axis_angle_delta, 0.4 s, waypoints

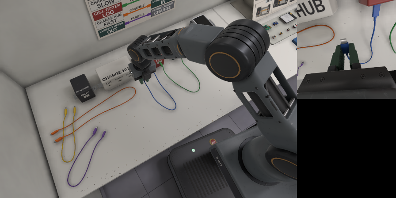R 304 -469 94, 0 1 -100, -99 -10 0, 15. Base. Camera 436 -60 793, -15 -40 -90, -93 37 -1

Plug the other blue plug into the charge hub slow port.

position: -0.8 -1.9 0.1; rotation: -0.27 0.36 0.90 1.1; gripper: 1.0
base: 0.0 0.0 0.0
